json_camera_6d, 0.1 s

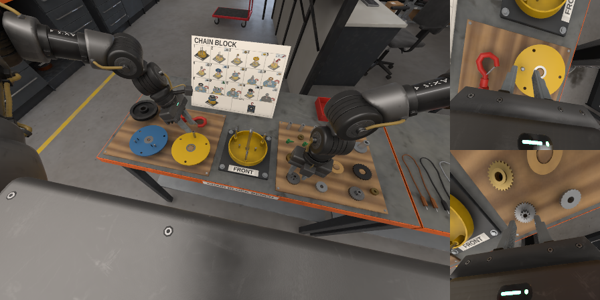R 261 85 572, 0 52 86, 89 40 -24, 38. L -139 -94 622, 39 54 74, -20 84 -51, 32. Base. Camera 589, 0 -52 -86
{"right": {"position": [0.261, 0.085, 0.572], "rotation": [0.462, -0.758, 0.460, 0.887, 0.396, -0.238], "gripper": 0.038}, "left": {"position": [-0.139, -0.094, 0.622], "rotation": [0.898, -0.056, -0.437, -0.196, 0.838, -0.510], "gripper": 0.032}, "base": [0.000, 0.000, 0.000]}

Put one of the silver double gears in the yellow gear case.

{"right": {"position": [0.261, 0.085, 0.572], "rotation": [0.461, -0.759, 0.460, 0.887, 0.395, -0.237], "gripper": 0.038}, "left": {"position": [-0.139, -0.093, 0.624], "rotation": [0.892, -0.040, -0.450, -0.217, 0.835, -0.506], "gripper": 0.032}, "base": [0.000, 0.000, 0.000]}
